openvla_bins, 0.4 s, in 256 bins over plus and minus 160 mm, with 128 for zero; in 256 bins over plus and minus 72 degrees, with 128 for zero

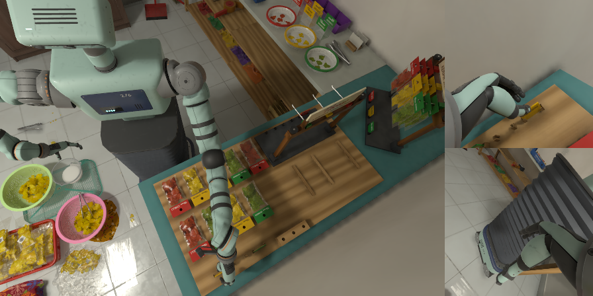R -736 21 1060, -4 42 91, 77 -56 29, 81, tips 13 -10 103, 18 89 104, 3 90 105. L -5 439 767, -28 51 81, -48 -81 34, 17, tips 13 -25 105, 18 -54 105, 4 -54 105. Base. Camera 1749, 4 -41 -91

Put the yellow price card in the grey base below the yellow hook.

128 128 128 128 128 128 255 128 128 128 128 128 128 128 128 128 129 140 155 128 128 128 36 128 125 128 128 129 128 128 130 128 128 128 128
